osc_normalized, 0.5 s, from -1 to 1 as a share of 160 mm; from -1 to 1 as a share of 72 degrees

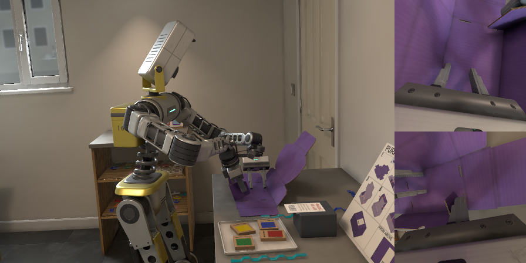R 396 -66 54, 28 31 -91, 26 -94 -24, 0. L 437 84 18, 12 -54 -83, -98 -20 -1, 44. Base. Camera 613 -1615 565, -24 96 -18, 97 23 -6

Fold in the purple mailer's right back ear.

[0.601, -0.383, -0.025, -0.047, -0.050, -0.016, 1.00, 0.000, 0.000, 0.000, 0.000, 0.000, 0.000, 0.18, 0.000, 0.000, 0.000]
